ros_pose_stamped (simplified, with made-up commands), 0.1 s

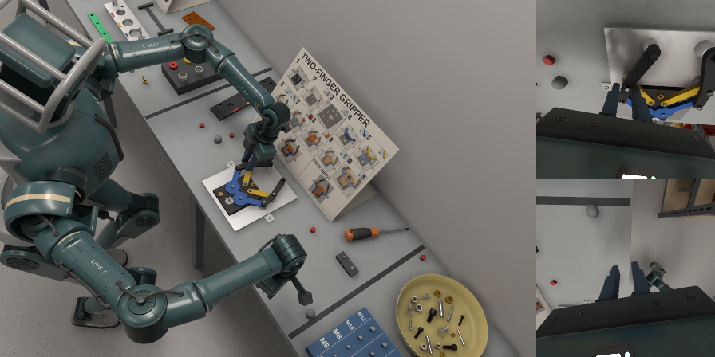R 541 -328 906, 0 0 -100, -72 -70 0, 22. L 500 74 845, -28 -9 -96, 32 -95 0, 22. Base. Camera 360 -699 1995, 14 52 -84, 99 -7 13
right_pose: {position: {x: 0.5414, y: -0.3276, z: 0.9059}, orientation: {x: 0.921, y: -0.390, z: 0.002, w: 0.000}}
right_gripper: {position: 0.0218}
left_pose: {position: {x: 0.4998, y: 0.0738, z: 0.8446}, orientation: {x: 0.976, y: 0.158, z: -0.147, w: 0.024}}
left_gripper: {position: 0.0219}
base: {forward: 0.0000, left: 0.0000, turn_left: 0.000}

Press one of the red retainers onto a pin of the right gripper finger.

right_pose: {position: {x: 0.5412, y: -0.3275, z: 0.9060}, orientation: {x: 0.921, y: -0.390, z: 0.002, w: 0.000}}
left_pose: {position: {x: 0.4998, y: 0.0739, z: 0.8512}, orientation: {x: 0.976, y: 0.158, z: -0.147, w: 0.025}}
left_gripper: {position: 0.0301}
base: {forward: 0.0001, left: -0.0002, turn_left: 0.000}
